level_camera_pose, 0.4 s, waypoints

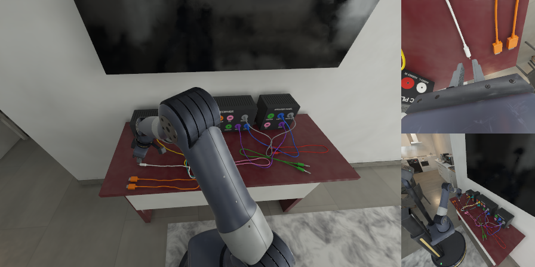R -279 618 444, -37 93 3, -8 0 -100, 22. Base. Head -6 46. Camera 676, 0 72 70, 100 0 0
R430655361463593503492500400022 B500500500 E500500

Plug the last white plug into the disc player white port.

R431666360463593504491501400022
